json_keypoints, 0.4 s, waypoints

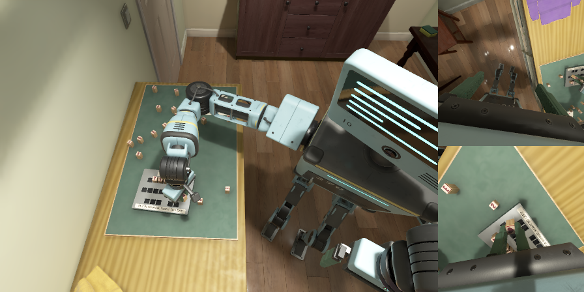R 390 -470 111, 1 1 -100, 100 0 1, 17. L 432 10 446, 0 0 -100, 0 -100 0, 110. Base. Camera 596 -184 949, -46 -29 -84, -54 84 0
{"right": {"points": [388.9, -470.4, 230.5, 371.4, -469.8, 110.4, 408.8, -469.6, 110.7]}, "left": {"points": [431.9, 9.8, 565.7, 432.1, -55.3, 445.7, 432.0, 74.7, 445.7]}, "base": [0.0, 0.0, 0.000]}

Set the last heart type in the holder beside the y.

{"right": {"points": [387.7, -619.2, 222.4, 379.6, -623.2, 102.3, 398.5, -615.9, 102.5]}, "left": {"points": [432.1, 9.6, 565.8, 432.2, -55.4, 445.8, 432.1, 74.6, 445.8]}, "base": [-0.1, 0.0, 0.000]}
